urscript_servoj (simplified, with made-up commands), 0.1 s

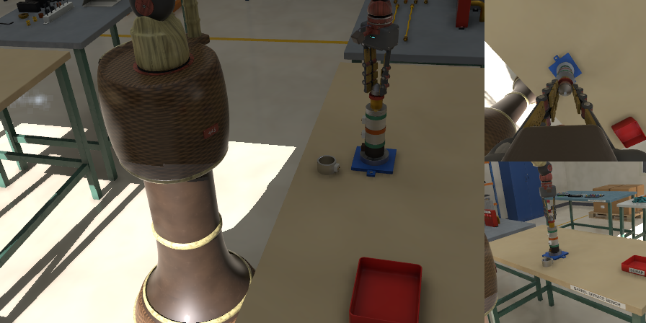R joints -28 26 29 81 0 44 -53, 586 291 251, 0 0 -100, 99 -16 0, 30. Torso joints 422. Base. Camera 1309 -980 978, -59 59 -55, 74 66 -9
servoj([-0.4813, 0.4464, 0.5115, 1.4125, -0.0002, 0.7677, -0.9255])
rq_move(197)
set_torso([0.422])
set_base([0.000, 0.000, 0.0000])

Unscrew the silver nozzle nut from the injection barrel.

servoj([-0.4813, 0.4492, 0.5100, 1.4092, -0.0019, 0.7705, -1.4479])
rq_move(216)
